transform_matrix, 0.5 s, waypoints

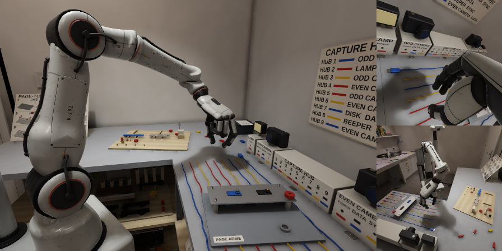R 595 -119 113, 0 0 -100, 16 -99 -1, 34, tips 21 38 177, 33 94 178, 9 94 178, -14 57 94, -30 56 84. Base. Camera -17 -500 380, 71 65 -27, 67 -74 0
matrix: 0.987 0.162 -0.005 0.595 0.162 -0.987 0.004 -0.119 -0.004 -0.005 -1.000 0.113; gripper: 0.034; thumb: 0.021 0.038 0.177; index: 0.033 0.094 0.178; middle: 0.009 0.094 0.178; ring: -0.014 0.057 0.094; little: -0.030 0.056 0.084
base: 0.000 0.000 0.000

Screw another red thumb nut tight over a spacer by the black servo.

matrix: 0.890 0.456 -0.006 0.657 0.456 -0.890 0.005 0.065 -0.003 -0.007 -1.000 0.111; little: -0.030 0.056 0.085
